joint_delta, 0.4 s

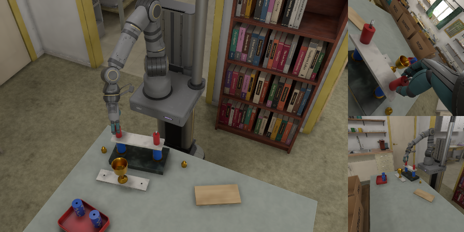R joints -28 -10 -39 132 34 29 -64, 419 1 981, 1 1 -100, 90 44 1, 24, tips 12 19 105, 18 57 106, 3 56 105. Torso joints 530. Base. Camera 1100 560 1954, -63 -28 -73, -41 91 0

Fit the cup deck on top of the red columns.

R550461582423373580669537t501480500i500522500m500522500
